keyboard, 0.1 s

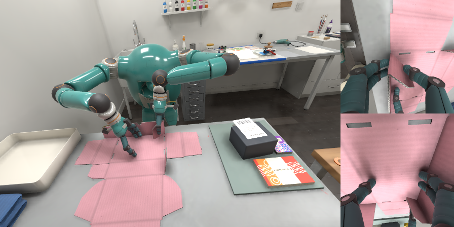R -197 472 481, 33 94 5, -3 -4 100, 92, tips 0 -56 145, 12 54 147, -12 54 146. L -94 458 546, -13 96 -26, 2 -26 -97, 27, tips 0 21 144, 12 -24 146, -12 -24 145. Base. Camera 1293, -5 56 83, 100 9 0

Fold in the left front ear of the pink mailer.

R> index 0 1 0 L> a3 w1 x6
